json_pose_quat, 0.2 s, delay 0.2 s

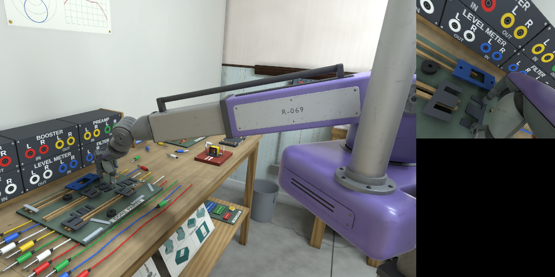R 551 560 26, 0 0 -100, 88 48 0, 21, tips 15 16 122, 16 71 123, 6 34 80, -8 30 72, -17 31 64. Base. Camera -312 568 466, 87 -37 -32, -38 -92 5
{"arm": {"position": [0.551, 0.560, 0.026], "rotation": [0.001, -0.510, -0.860, 0.001], "gripper": 0.021, "thumb": [0.015, 0.016, 0.122], "index": [0.016, 0.071, 0.123], "middle": [0.006, 0.034, 0.080], "ring": [-0.008, 0.030, 0.072], "little": [-0.017, 0.031, 0.064]}, "base": [0.000, 0.000, 0.000]}

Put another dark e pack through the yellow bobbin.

{"arm": {"position": [0.554, 0.561, 0.025], "rotation": [0.000, -0.510, -0.860, -0.001], "gripper": 0.036, "thumb": [0.015, 0.010, 0.122], "index": [0.016, 0.086, 0.122], "middle": [0.006, 0.035, 0.085], "ring": [-0.008, 0.031, 0.076], "little": [-0.017, 0.032, 0.066]}, "base": [0.000, 0.000, -0.001]}
